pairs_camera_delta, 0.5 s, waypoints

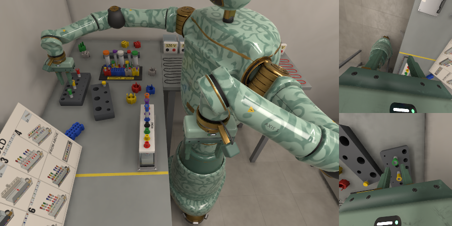R -488 -147 1062, -4 70 71, -100 2 -7, 28. L 84 103 573, -4 69 72, -100 2 -8, 68. Base. Camera 805, 5 -70 -72

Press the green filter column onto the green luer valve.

R: position x=-2 y=+16 z=+16 rotation rx=+0.0 ry=-0.3 rz=+0.3 | L: position x=+0 y=+0 z=+0 | base forward=+0 left=+0 turn_left=+0.0
